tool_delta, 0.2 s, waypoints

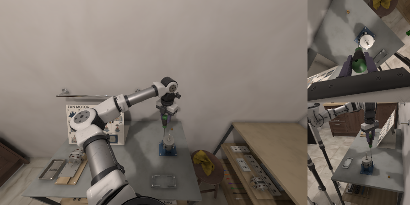R 70 439 439, 0 100 0, 77 0 -63, 33. Base. Camera 713, 0 58 81, 100 0 0

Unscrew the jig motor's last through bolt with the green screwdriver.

R499501504500500525491 B500500500
